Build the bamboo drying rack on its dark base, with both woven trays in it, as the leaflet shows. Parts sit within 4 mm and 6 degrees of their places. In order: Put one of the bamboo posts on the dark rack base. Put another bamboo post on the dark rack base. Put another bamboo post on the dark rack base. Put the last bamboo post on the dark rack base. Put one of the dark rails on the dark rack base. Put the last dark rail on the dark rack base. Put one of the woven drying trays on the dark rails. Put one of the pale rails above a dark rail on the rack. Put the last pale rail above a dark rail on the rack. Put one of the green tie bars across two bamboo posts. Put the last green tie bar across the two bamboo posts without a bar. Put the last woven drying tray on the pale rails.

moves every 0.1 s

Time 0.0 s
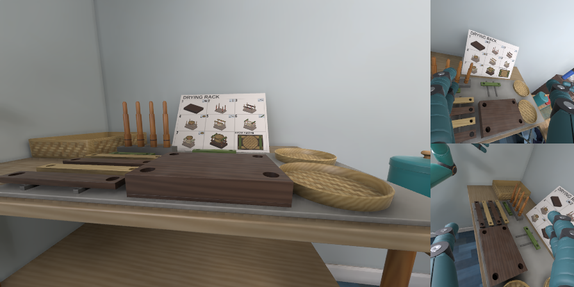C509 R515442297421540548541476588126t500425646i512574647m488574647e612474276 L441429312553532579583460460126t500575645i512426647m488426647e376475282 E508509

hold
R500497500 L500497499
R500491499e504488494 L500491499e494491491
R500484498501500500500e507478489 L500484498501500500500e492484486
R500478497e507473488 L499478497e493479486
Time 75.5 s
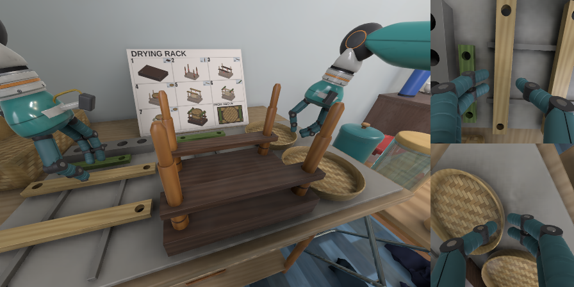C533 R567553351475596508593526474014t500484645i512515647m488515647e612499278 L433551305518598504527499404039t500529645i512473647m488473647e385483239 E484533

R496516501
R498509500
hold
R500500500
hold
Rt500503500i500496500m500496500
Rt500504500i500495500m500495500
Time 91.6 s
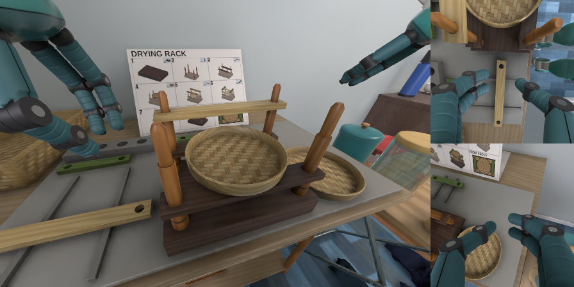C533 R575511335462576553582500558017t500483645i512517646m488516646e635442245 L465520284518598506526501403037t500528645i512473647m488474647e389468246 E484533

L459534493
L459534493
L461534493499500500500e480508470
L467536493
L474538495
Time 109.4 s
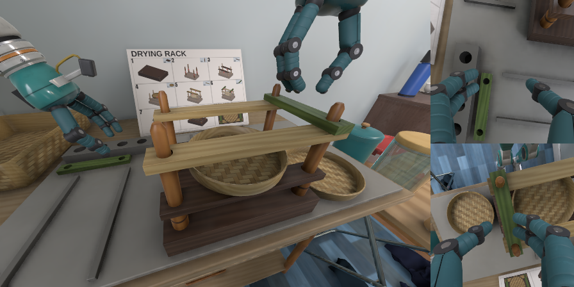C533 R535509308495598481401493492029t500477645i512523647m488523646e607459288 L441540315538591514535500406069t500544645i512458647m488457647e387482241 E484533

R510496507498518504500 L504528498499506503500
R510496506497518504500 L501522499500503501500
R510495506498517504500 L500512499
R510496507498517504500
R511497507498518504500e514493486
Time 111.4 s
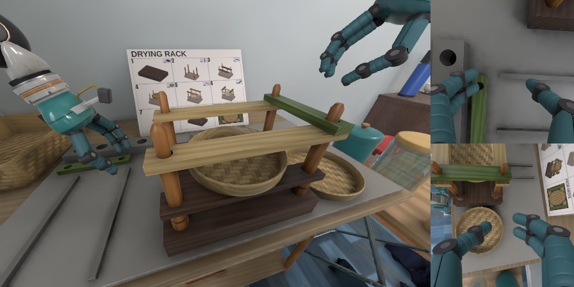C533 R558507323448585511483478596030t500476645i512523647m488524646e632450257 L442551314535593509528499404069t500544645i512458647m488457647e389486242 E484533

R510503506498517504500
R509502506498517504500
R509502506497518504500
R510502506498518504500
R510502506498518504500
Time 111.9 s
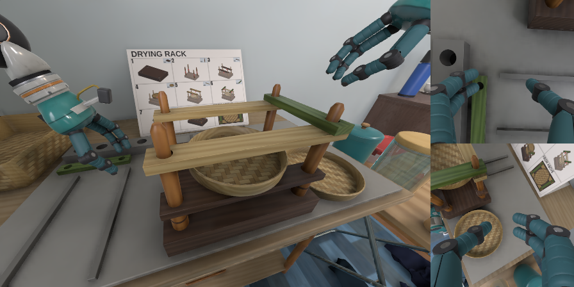C533 R563509327447581525518482597030t500476645i512523647m488524646e634446251 L442552314535593509528499404069t500544645i512458647m488457647e389486242 E484533

R509502506498518504500
R509502506498518504500
R510503506498518504500
R510503506498518504500
R509502506498517504500
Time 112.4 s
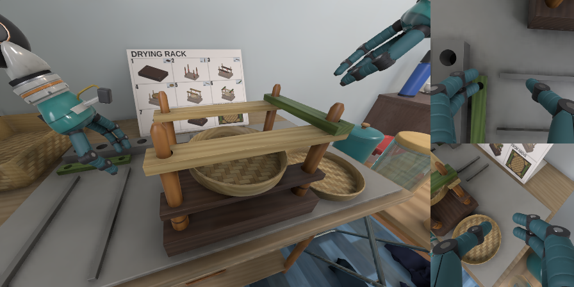C533 R568510330451579538548489587030t500476645i512523647m488524646e635444247 L442551314535593509528499404069t500544645i512458647m488457647e389486242 E484533

R509502506498518504500
R509502506498518504500
R509502506498517504500
R508502506498516504500
R506502504498513503500
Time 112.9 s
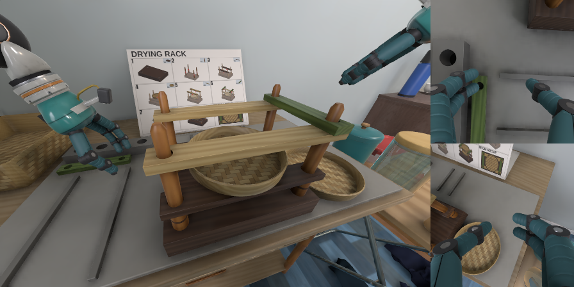C533 R574511334460577550577498564030t500476645i512523647m488524646e635443245 L442551314535593509528499404069t500544645i512458647m488457647e389486242 E484533

R505501503499510502500
hold
hold
hold
L499506499500500499500
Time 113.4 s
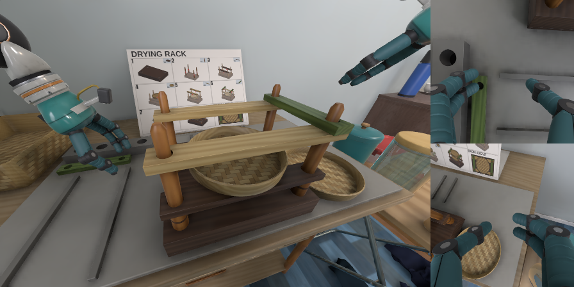C533 R575511335463577553582500557030t500476645i512523647m488524646e635442245 L442551314535593509528499404069t500544645i512458647m488457647e389486242 E484533

L498512498500500498500
L499513498
L500510499
L500507500
L500505500
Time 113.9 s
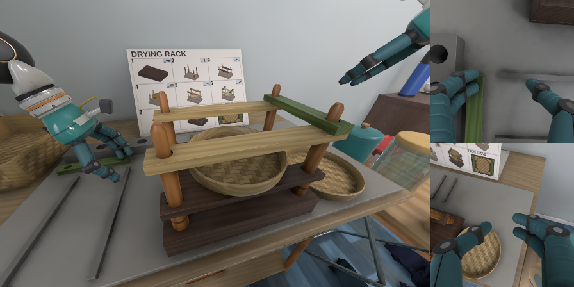C533 R575511335463577553582500557030t500476645i512523647m488524646e635442245 L442557313537592510528499404069t500544645i512458647m488458646e389489241 E484533

L500505498
L500505496
L500504492m500499501
L500504486
L501500479
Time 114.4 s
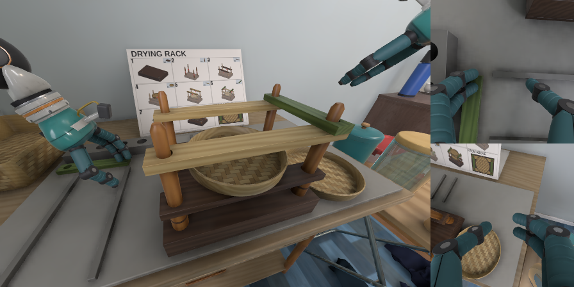C533 R575512335463577553582500557030t500476645i512523647m488524646e635442245 L442558311537593510527499404070t500544645i512458647m488456647e387490239 E484533

L501499473
L500500481
Lm500501500
hold
L501500500m500501500
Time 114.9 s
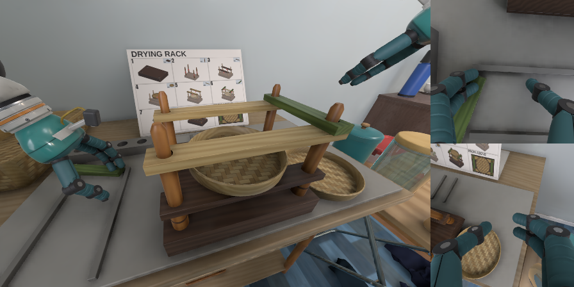C533 R575511335463577553582500557030t500476645i512523647m488524646e635442245 L442558302537593509528499404069t500544645i512458647m488457647e383489234 E484533

Lm500501500
hold
L500498500t500496500i500504500m500504500
L499489501500501500500t500488500i500512500m500512500
L497480503500502501500t500488500i500512500m500512500
L494480506499505506500t500488500i500512500m500512500
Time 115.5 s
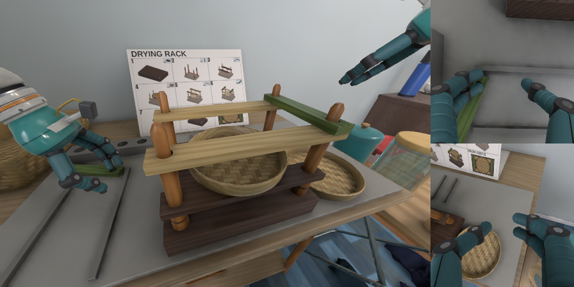C533 R575511335463577553582500557030t500476645i512523647m488524646e635442245 L442554303537593509527499404056t500537645i512464647m488464647e383487235 E484533

L491485510498508510500t500497499i500503499m500503499
L489487512498510512500t500488497i500510498m500510498
L488488512498511513500t500498500i500502500m500502500
L488489512499511514500t500490498i500508499m500508499
L489491512499510513500t500501502i500501501m500501501
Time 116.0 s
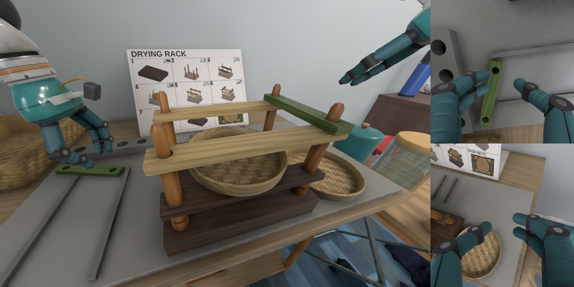C533 R575511335463577553582500557030t500476645i512523647m488524646e635442245 L436546308518598502510500400034t500525644i512475646m488474646e389479244 E484533

L490499511499509512500t500493499i500506499m500506499
L491509510499508510500t500503502i500498501m500499501
L495517506499505506500t500503501
L498518502500502503500i500497501
L500511500
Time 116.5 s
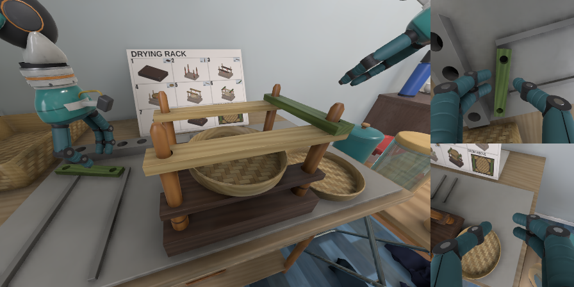C533 R575511335463577553582500557030t500476645i512523647m488524646e635442245 L431551313501600499496499400032t500525645i512476647m488476647e395479250 E484533

L500504500
hold
hold
L500508499500501500500
L500515498
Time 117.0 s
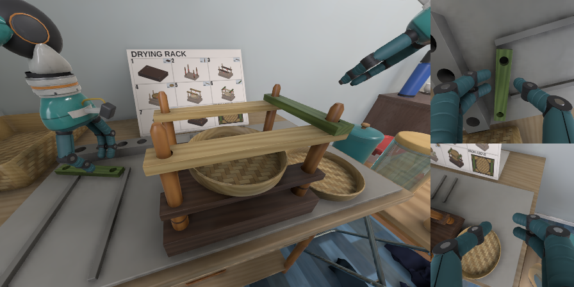C533 R575511335463577553582500557030t500476645i512523647m488524646e635442245 L431554313500600499495499400032t500525646i512476647m488476647e395480250 E484533

L500516498499501500500
L500514500
L500513500
L500511500
L500506500
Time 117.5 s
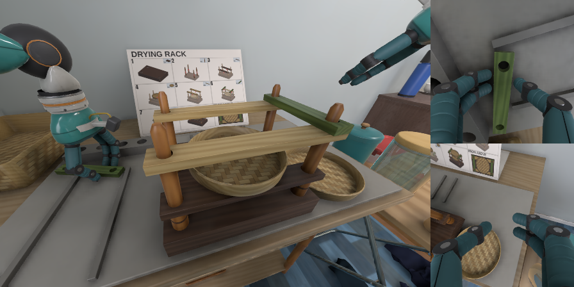C533 R575511335463576553582500557030t500476645i512523647m488524646e635442245 L431560313501600499494499400031t500525646i512477646m488477646e396484250 E484533

hold
Lm500498501
Li500498501
Lm500497501
L500502499i500497501
L500500499m500496501
Li500497501
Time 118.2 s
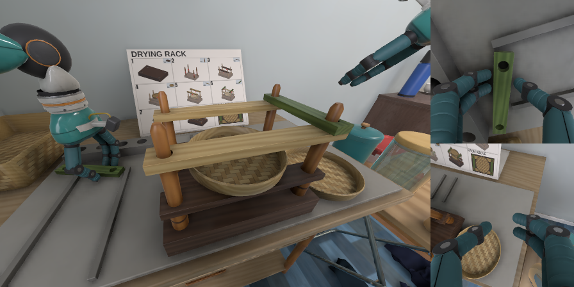C533 R575511335463577553582500557030t500476645i512523647m488524646e635442245 L431560312501600499494499400032t500525646i512476646m488476646e396484250 E484533

L500500500
hold
hold
Lt500496500i500503500m500503500
Lt500495500i500505500m500505500
Lt500495500m500505500
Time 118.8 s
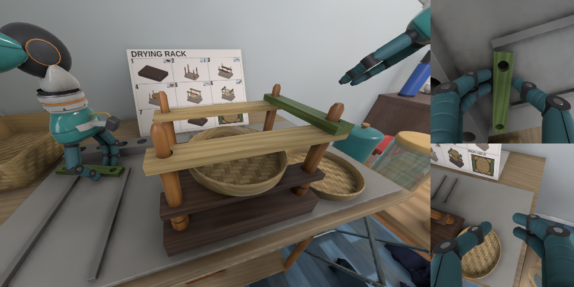C533 R575511335463577553582500557030t500476645i512523647m488524646e635442245 L431560312500600498494498400028t500523646i512477647m488477647e396484250 E484533

Lt500495500i500505500m500505500
Lt500495500i500505500m500505500
Lt500499500i500501500m500501500
Lt500489496i500508497m500508497
Lt500479490i500516493m500516493
Lt500472485i500522490m500523490
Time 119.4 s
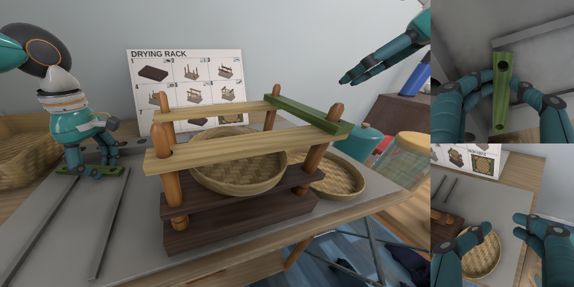C533 R575511335463577553582500557030t500476645i512523647m488524646e635442245 L431560312500600498494498400020t500518645i512481646m488481646e396484250 E484533

Li500521491m500522491
L500498500i500522491
L500489500
L500479500t500474487
L500476500
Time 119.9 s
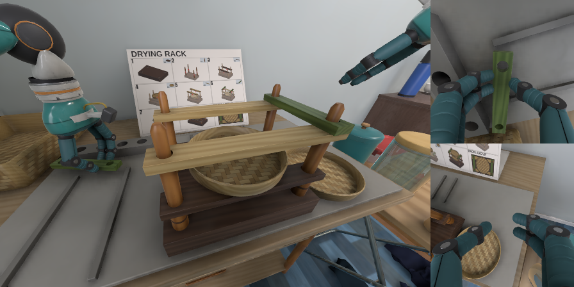C533 R575511335463576553582500557030t500476645i512523647m488524646e635442245 L431554312500600498494498400020t500518645i512481646m488481646e395481250 E484533

L500479500
L500488500
hold
L500500500
hold
L500498500
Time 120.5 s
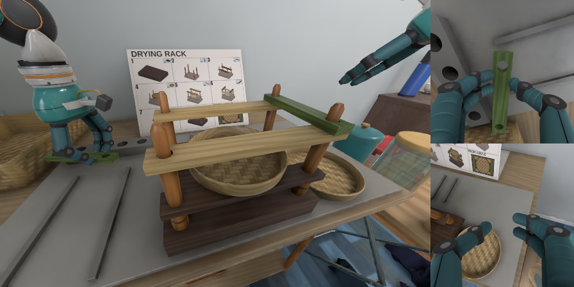C533 R575511335463577553582500557030t500476645i512523647m488524646e635442245 L431549312501600498494498400020t500518645i512481646m488481646e395478250 E484533

L500487500
L500474500
L500462500
L500454499
L500449499
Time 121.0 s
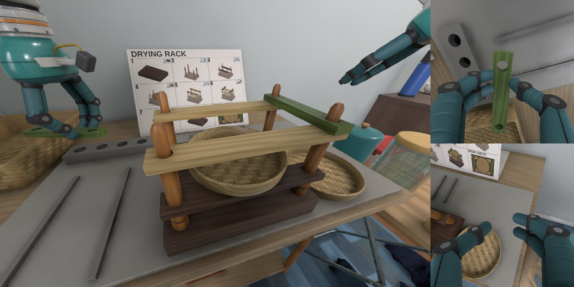C533 R575511335463576553582500557030t500476645i512523647m488524646e635442245 L431530312501600499494499400020t500518645i512481646m488481646e393470249 E484533

L501449500
L502448500500498500500
L504449499500495500500
L509459497500490500500
L514471496500485500500
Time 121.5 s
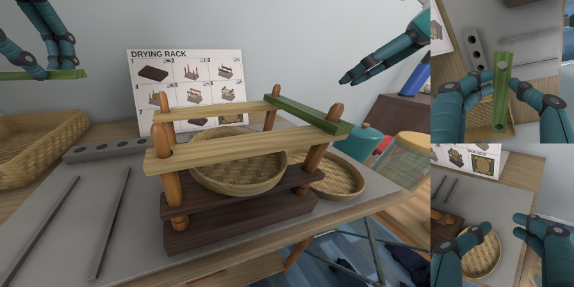C533 R575511335463577553582500557030t500476645i512523647m488524646e635442245 L434505311501600499505499400020t500518645i512481646m488481646e394457250 E484533

L516485495500482501500
L517495496500481501500
L516500496500482500500e504495503
L516500496501482500500
L516500495501482500500
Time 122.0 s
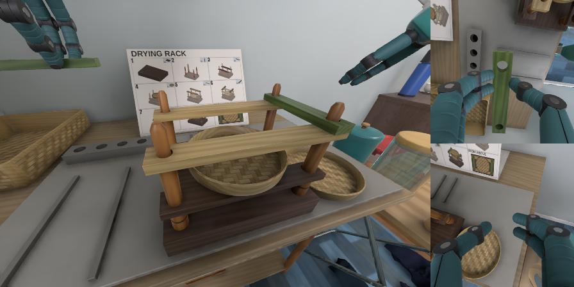C533 R575511335463577553582500557030t500476645i512523647m488524646e635442245 L443502309500600500540500408020t500518645i512481646m488481646e397453252 E484533

L516500495500482500500
L517500496500482500500
L517500496501482500500
L517500495501482500500
L516500495500482500500
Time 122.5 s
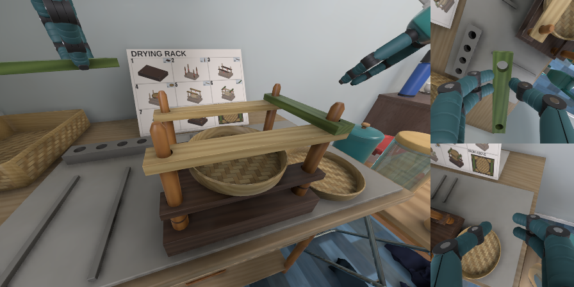C533 R575511335463577553582500557030t500476645i512523647m488524646e635442245 L452502306500600500566500425020t500518645i512481646m488481646e400452254 E484533

L516500496500482500500
L517500496501482500500
L517500496501482500500
L517500495501481499500
L516500495500482499500
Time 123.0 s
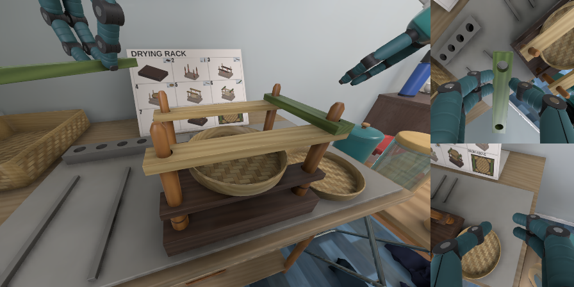C533 R575511335463577553582500557030t500476645i512523647m488524646e635442245 L462502304500600501590500456020t500518645i512481646m488481646e404451256 E484533

L516500496500482500500
L517500496500482500500
L517500495501482500500
L516500495501482500500
L516500495500482500500
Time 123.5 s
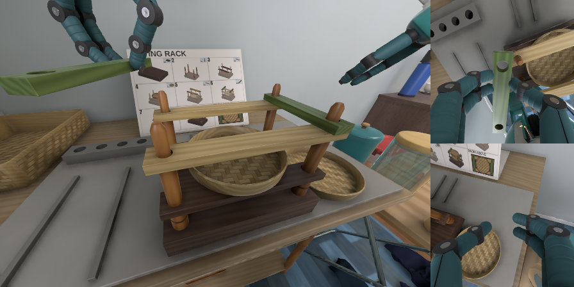C533 R575511335463577553582500557030t500476645i512523647m488524646e635442245 L470502301499600502599501486020t500518645i512481646m488481646e409450259 E484533

L516500496500482500500
L517500496501482500500
L516500496501482500500e511493504
L515501496500484500500
L511507497500488500500
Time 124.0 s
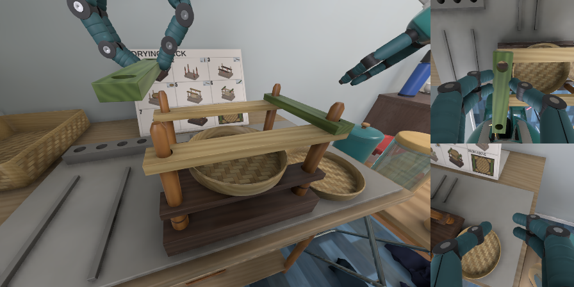C533 R575511335463577553582500557030t500476645i512523647m488524646e635442245 L479502299498600501598501519020t500518645i512481646m488481646e415447262 E484533

L506512498500493500500
L502509499500497500500
hold
hold
hold
L500506502498499499500
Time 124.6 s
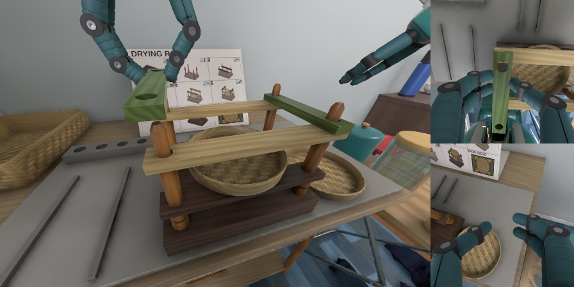C533 R575511335463577553582500557030t500476645i512523647m488524646e635442245 L480506299498600501597501526020t500518645i512481646m488481646e416449263 E484533

L500512504497499498500
L500513503
L500512501499500499500
L500513500
L500514500
